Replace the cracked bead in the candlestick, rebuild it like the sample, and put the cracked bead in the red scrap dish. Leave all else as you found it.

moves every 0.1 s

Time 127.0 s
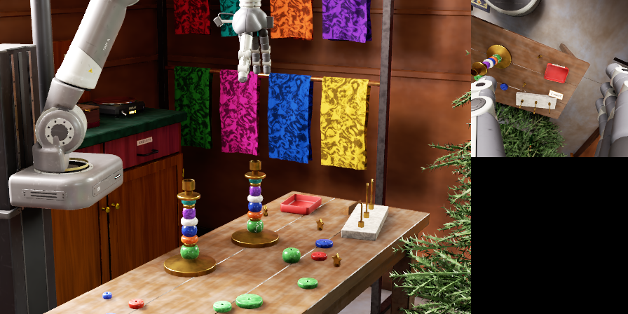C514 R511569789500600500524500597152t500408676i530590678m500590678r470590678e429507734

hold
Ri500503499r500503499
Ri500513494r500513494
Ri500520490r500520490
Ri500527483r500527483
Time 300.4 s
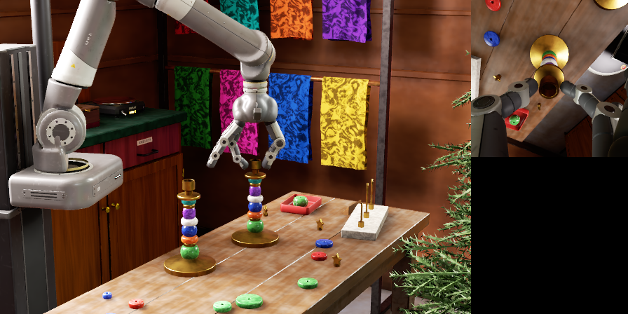C514 R513618722500600500400500497033t500471676i530613666m500527678r470611668e424505728

R500499499500460500500i500511492r500512491
R500500500500454500500r500509492
R500500500500453500500i500503497r500505496
R500500499500452500500
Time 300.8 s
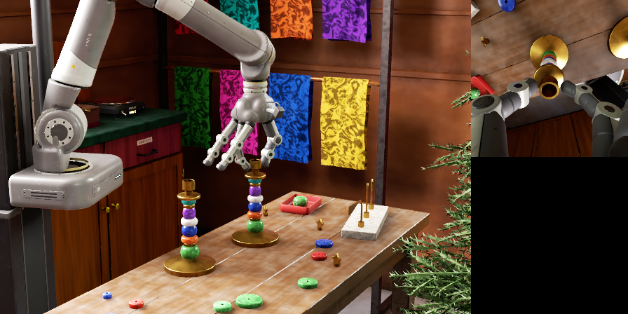C514 R513618722500600500423500436034t500470676i530623659m500527678r470623658e424505726

R500500499500452500500i500503498
R500500500500452500500i500504496
R501499500500452500500i500502498
R501499500500452500500i500501499
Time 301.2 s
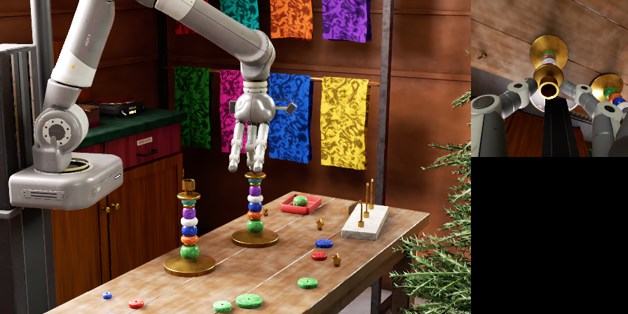C514 R513618722500600500478500402034t500470676i530624657m500527678r470624657e424505724

R500500500500452500500r500500499e501500492
R500500500500452500500
R500500499500452500500r500502498
R500500500500452500500
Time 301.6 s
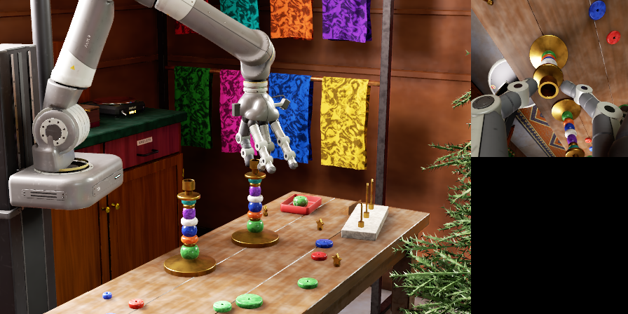C514 R513618722500600500558500418034t500470676i530625657m500527678r470621661e424505721

R500500500500452501500
R500500500500452501500
R500500500500452500500
R500500501500452500500
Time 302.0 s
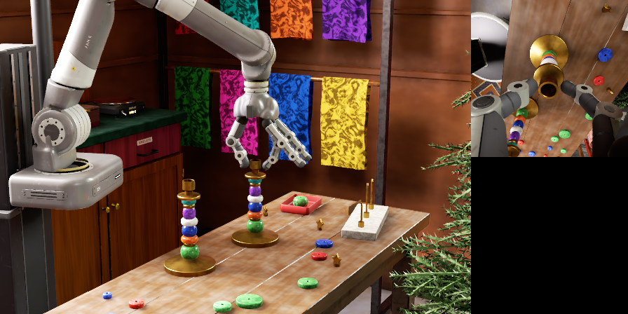C514 R513618722500600500598500479034t500470676i530625657m500527678r470623658e424505719

R500499501500452500500
R500500500500452500500
R500500500500452500500
R500500500500452500500
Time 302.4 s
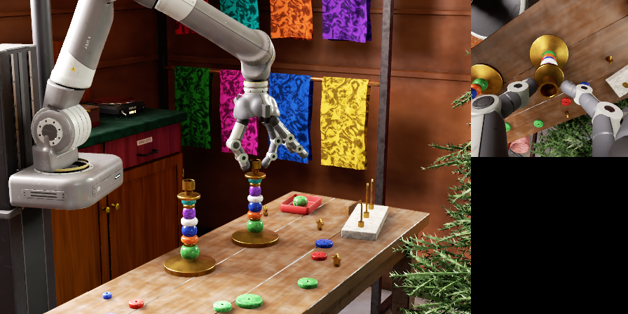C514 R513618722500600500586500551034t500470676i530625657m500527678r470623658e424505718

R500500500500452500500
R499500500500452500500
R499500500500451500500
R500500500500450500500
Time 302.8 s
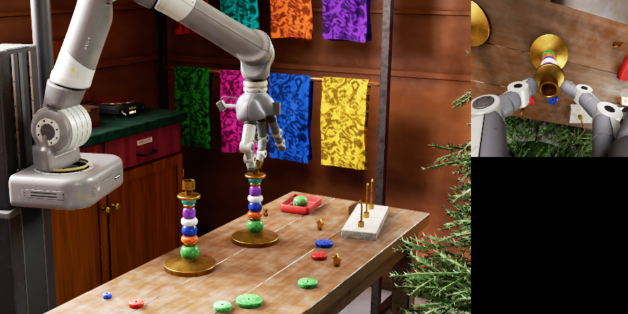C514 R513618723500600500528500596034t500470676i530625657m500527678r470623658e424505715

R500500500500450500500
R499499500500450500500
R499499499500450500500
R500500499499450500500
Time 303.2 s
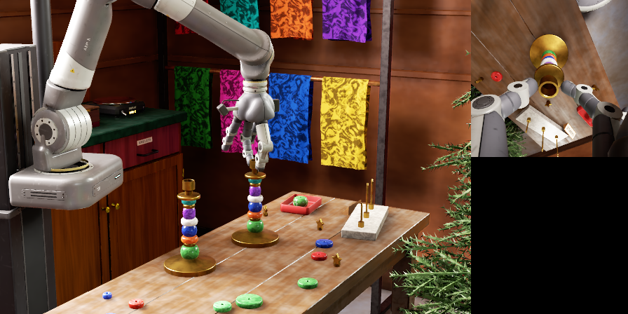C514 R512617722500600500453500588034t500470676i530625657m500527678r470623658e424505713

R500500499499455500500
R500500500500462500500
R500500500500475500500
R500500500500490500500
